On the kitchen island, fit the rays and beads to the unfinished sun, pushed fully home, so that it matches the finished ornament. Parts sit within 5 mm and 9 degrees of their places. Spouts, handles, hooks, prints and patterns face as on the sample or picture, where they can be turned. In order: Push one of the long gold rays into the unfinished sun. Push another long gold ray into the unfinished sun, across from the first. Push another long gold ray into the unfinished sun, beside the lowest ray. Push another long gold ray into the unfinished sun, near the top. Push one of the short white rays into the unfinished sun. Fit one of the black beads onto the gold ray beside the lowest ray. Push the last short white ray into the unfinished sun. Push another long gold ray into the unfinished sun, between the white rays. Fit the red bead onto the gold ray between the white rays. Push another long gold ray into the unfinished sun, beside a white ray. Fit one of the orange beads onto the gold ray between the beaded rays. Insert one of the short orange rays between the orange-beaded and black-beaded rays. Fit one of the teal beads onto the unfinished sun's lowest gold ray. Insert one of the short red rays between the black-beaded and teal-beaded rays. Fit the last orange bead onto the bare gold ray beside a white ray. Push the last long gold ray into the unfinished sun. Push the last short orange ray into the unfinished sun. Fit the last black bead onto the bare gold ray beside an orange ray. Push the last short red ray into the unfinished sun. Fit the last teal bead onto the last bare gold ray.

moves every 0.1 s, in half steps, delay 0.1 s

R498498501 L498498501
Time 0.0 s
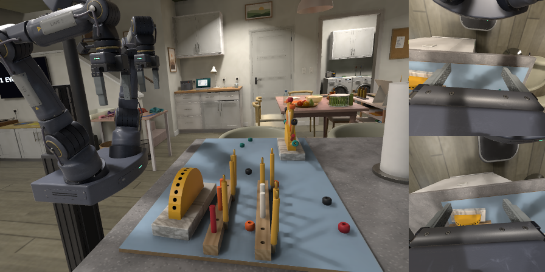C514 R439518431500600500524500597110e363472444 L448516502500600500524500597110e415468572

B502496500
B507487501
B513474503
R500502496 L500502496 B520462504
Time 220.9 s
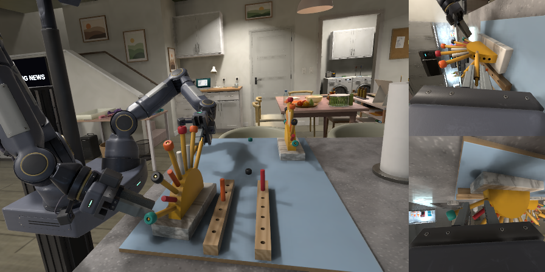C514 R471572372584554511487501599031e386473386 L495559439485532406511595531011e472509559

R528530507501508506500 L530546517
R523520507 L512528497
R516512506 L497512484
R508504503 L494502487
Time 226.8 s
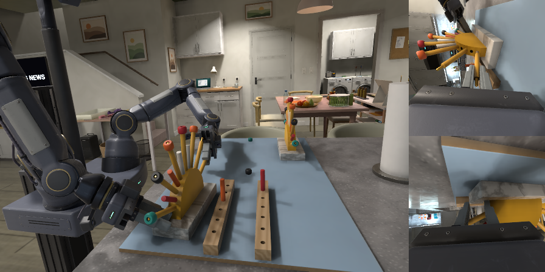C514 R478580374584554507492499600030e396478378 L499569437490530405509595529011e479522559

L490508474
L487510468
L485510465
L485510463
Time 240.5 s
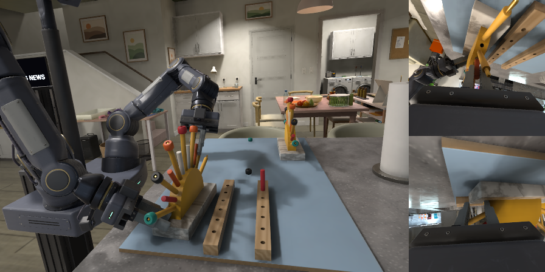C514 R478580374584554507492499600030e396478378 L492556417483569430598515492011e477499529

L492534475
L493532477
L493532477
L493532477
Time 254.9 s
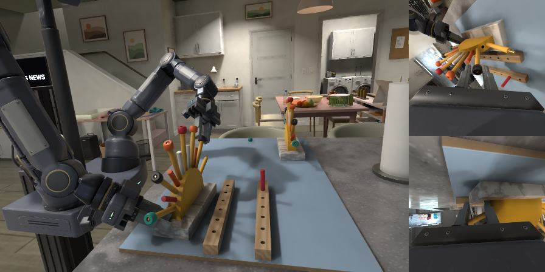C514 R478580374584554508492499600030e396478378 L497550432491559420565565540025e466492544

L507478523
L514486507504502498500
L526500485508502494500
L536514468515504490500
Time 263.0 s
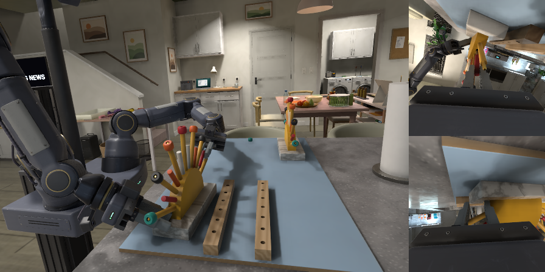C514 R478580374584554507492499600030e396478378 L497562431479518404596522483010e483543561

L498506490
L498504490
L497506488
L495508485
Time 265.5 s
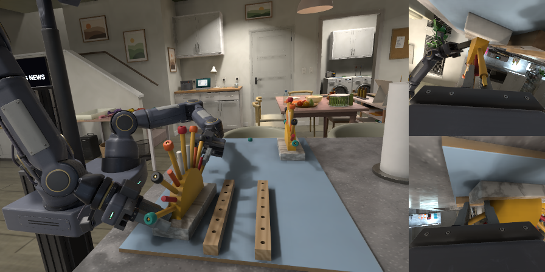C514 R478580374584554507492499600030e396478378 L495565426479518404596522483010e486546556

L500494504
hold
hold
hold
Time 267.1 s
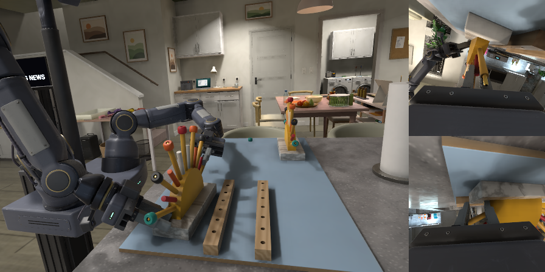C514 R478580374584554508492499600030e396478378 L495565426479519404596522484010e486545557

L501496506
hold
hold
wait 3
L501498502
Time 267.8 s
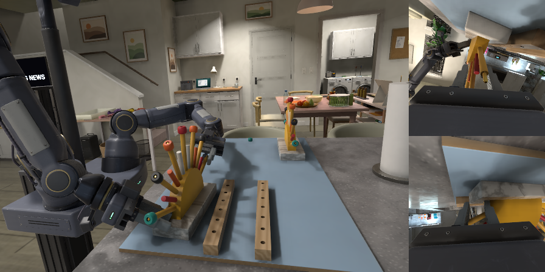C514 R478580374584554508492499600030e396478378 L495565427479518404596522483037e485545557

L505492515
L509486533
L520488555504498500500
L532496571508498498500
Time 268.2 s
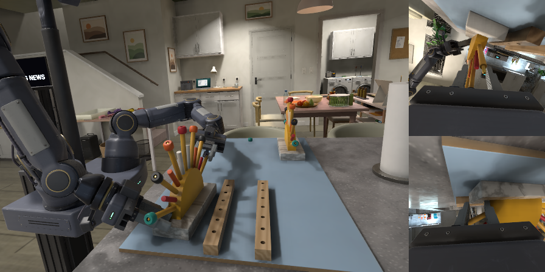C514 R478580374584554508492499600030e396478378 L496563430479518404596522484037e484544560

L543508581517498499500
L551518589526496499500
L554522590530494497500
L556524591531492496500
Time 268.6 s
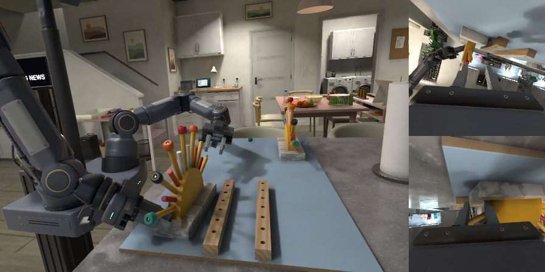C514 R478580374584554507492499600030e396478378 L507565450483533407597523490037e477535569

L559526591531492496500
L561524591532494498500
L563526590532494498500
L562524588531494496500
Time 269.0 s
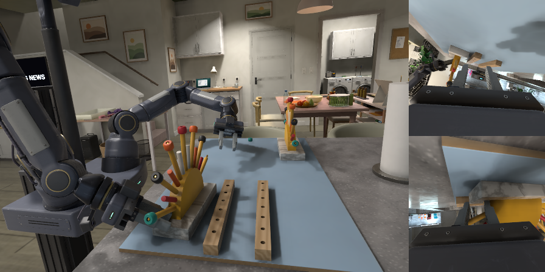C514 R478580374584554507492499600030e396478378 L520570470488554416598522500037e471524571

L563524590533494495500
L561522591534494497500
L560520593534492497500
L556516595531492496500
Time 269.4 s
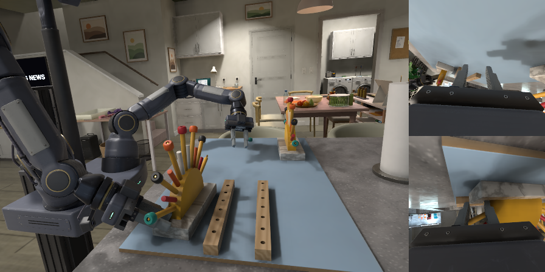C514 R478580374584554507492499600030e396478378 L534575490493572431598518509037e471518568

L550514600531492496500
L544512601532494498500e506494488
L536508604534494497500e505496491
L533508606533494495500
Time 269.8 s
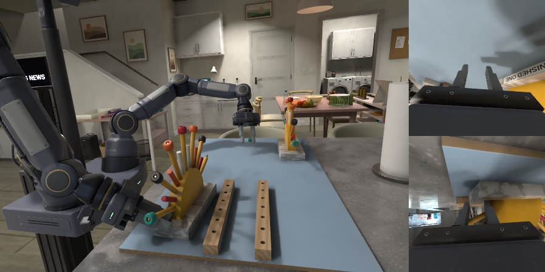C514 R478580374584554507492499600030e396478378 L544578512499587450598512518037e472515565

L527506607531494496500
L522504607531492496500
L518506607530492497500
L515506601528494498500
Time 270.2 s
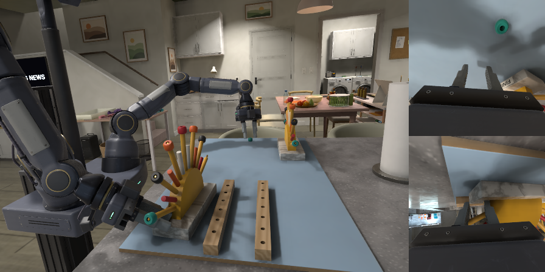C514 R478580374584554507492499600030e396478378 L550580536503596471597504525037e472514564

L511508583520498499500
L507508561511498499500
L503512539
L502512519502500499500
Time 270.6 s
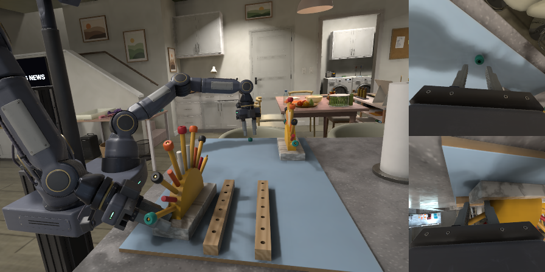C514 R478580374584554507492499600030e396478378 L553581551504598482596501528037e472515564

L501508506
hold
hold
hold
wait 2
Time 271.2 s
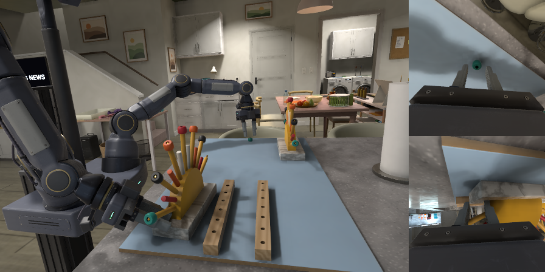C514 R478580374584554507492499600030e396478378 L553583554505598483596500528037e473516564

L499498494
hold
hold
hold
L499514498
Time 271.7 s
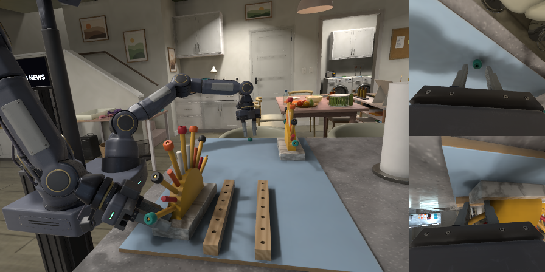C514 R478580374584554507492499600030e396478378 L553583554505598483596500528037e473516564

L499528498
L499528498
L501516497
L501508497
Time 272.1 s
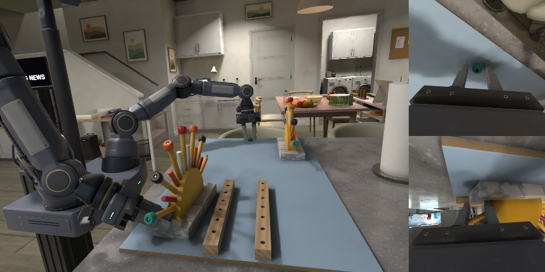C514 R478580374584554507492499600030e396478378 L553587554505598483596500528037e473517565

hold
L499498498
hold
L499498498502500499462
hold
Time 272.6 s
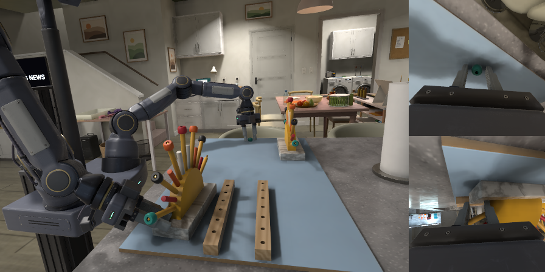C514 R478580374584554507492499600030e396478378 L553589554505598483596500528037e473518565

L499498498500500500500
hold
hold
hold
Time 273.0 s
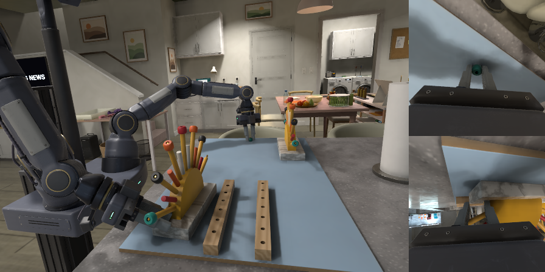C514 R478580374584554507492499600030e396478378 L553588554505599483596500528021e473518565

L498496496
L497484495
L494468487498500501500
L481456465493498503500e486478502
L468454438486498507500e478474506
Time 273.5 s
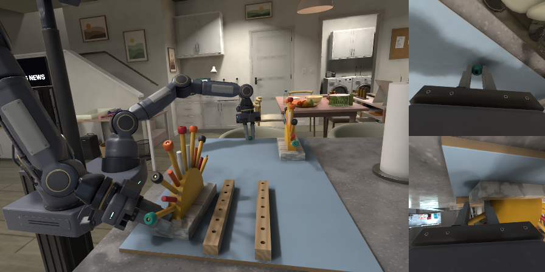C514 R478580374584554507492499600030e396478378 L553585553505598483596500528021e473516564

L457454414476496509500e479476508
L453460401468496513500
L450466395465496515500
L450470391463494515500
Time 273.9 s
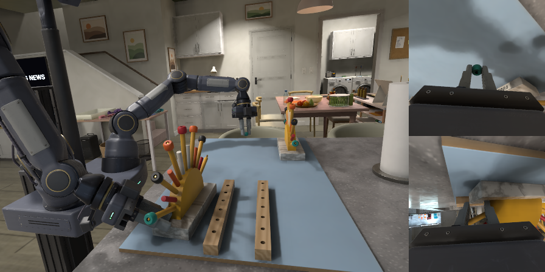C514 R478580374584554507492499600030e396478378 L544576536499595468595511529021e468511566

L453476392463494515500
L453480392463496515500
L453482392463494515500e493512519
L449484389463494515500
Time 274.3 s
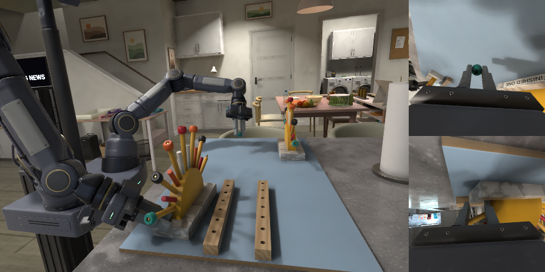C514 R478580374584554507492499600030e396478378 L535571516492584447592527528021e465509568

L451486393463494515500
L451488393463494515500
L452488394462494514500
L452488394462494514500
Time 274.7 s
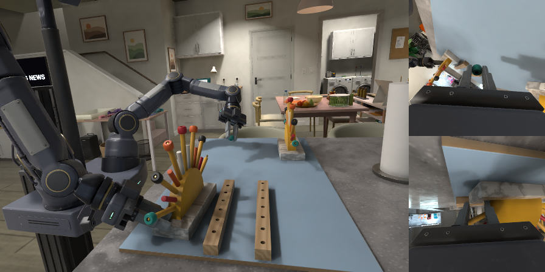C514 R478580374584554507492499600030e396478378 L523568490485563424586547521021e465513571

L450486395463494515500
L448486396463494515500
L449488402465496515500
L451490406468496513500
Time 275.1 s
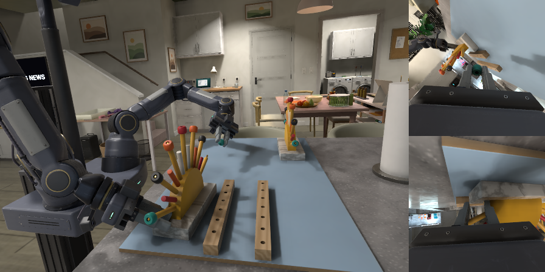C514 R478580374584554507492499600030e396478378 L512565468483538409579560510021e468521573

L462498416477496509500
L471508430487496504500
L482510449492498502500
L487510464
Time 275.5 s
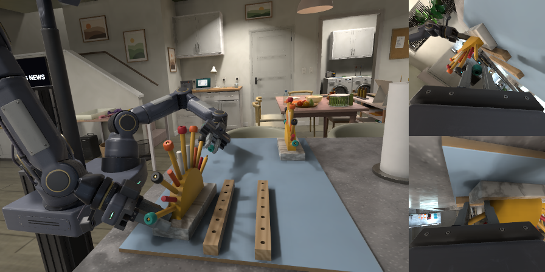C514 R478580374584554507492499600030e396478378 L503564450483520404574567501021e474533572

L496506482
hold
hold
hold
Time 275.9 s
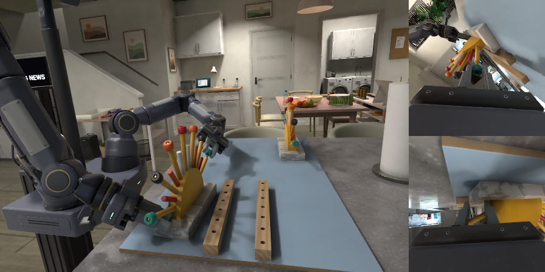C514 R478580374584554507492499600030e396478378 L501566446483518403574567500021e476536569

hold
hold
L500500500
hold
L500500500
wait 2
L499502498
L497502495
L496504491
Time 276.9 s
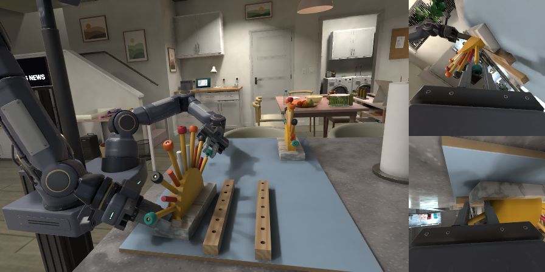C514 R478580374584554507492499600030e396478378 L502566446483519403574567500021e476536570

L496504491
L496502491
L498502490
L497502488
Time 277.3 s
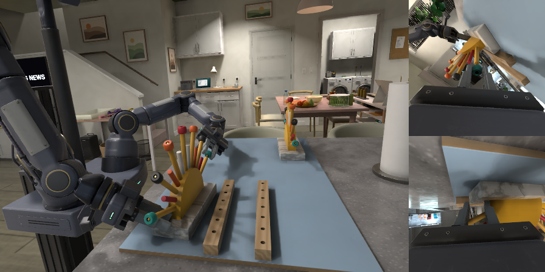C514 R478580374584554507492499600030e396478378 L501566445483519403574567500021e477536569

L496504487
L495504485
L494504483
L495504485
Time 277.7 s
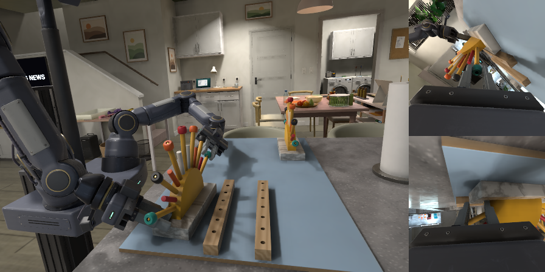C514 R478580374584554507492499600030e396478378 L501567443483518403574567500021e478537568

hold
hold
hold
L498502490
L496504487
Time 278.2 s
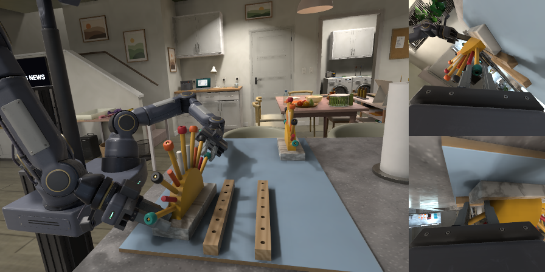C514 R478580374584554507492499600030e396478378 L500567442483519403574567500021e478537567

L494504483
L493504481
L493504481
L492504479
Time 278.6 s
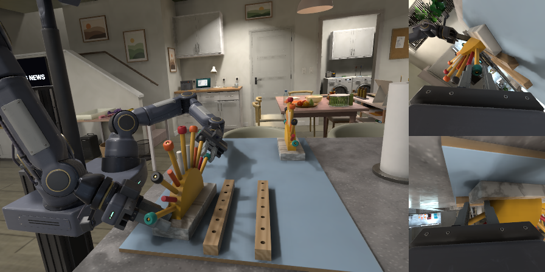C514 R478580374584554507492499600030e396478378 L500567441483518403574567500021e479537567

L492506475
L491506471
L490508469
L486508467
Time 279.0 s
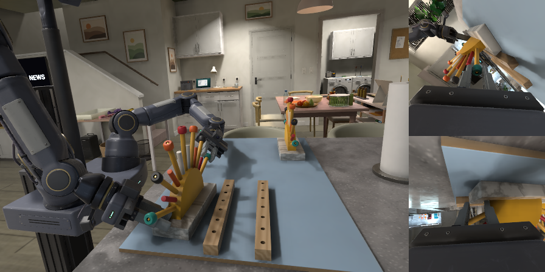C514 R478580374584554507492500600030e396478378 L500567441484518403574567500021e479537566

L497500495
hold
hold
L497500493
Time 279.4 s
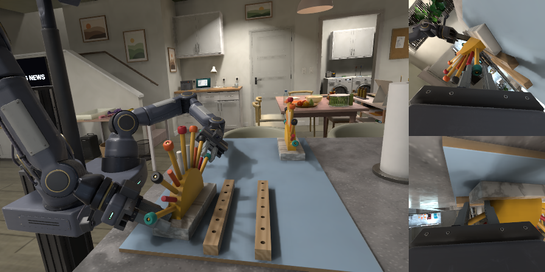C514 R478580374584554507492499600031e396478378 L500567441483519403574567500021e479537566

hold
hold
L496500491
L495502489
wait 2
R496514500
R496504502
